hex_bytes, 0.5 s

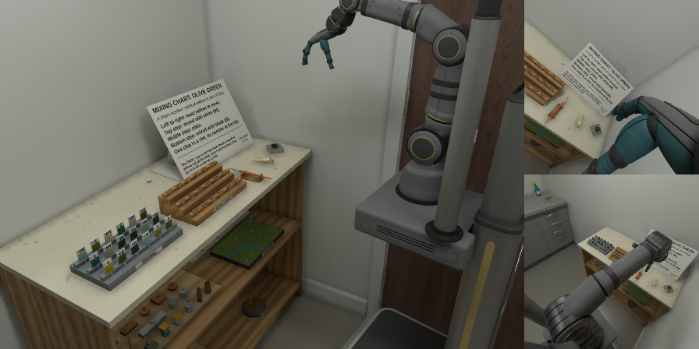R 163 316 1339, 0 100 0, -76 0 65, 81, tips 13 -10 103, 18 89 104, 3 90 105. Base. Camera 1535, -1 46 89, 100 3 0

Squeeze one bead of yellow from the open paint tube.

80280B804800800800000800800800800800800800800800EB9874954
